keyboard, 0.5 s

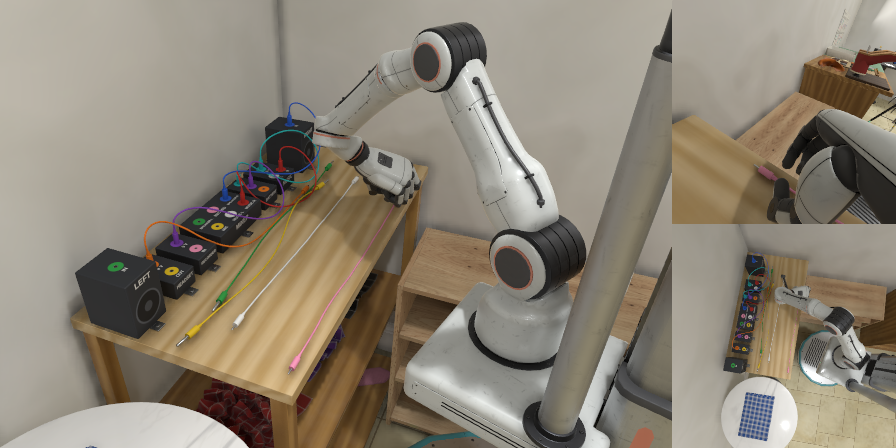R 155 744 1274, 10 92 38, 98 -3 -18, 7, tips 25 46 155, 25 87 157, 9 62 105, -14 57 93, -31 56 84. Base. Camera 1620, 0 55 84, 100 -1 0

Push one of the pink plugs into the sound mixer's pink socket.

> d8 f6 s1 i2 e5
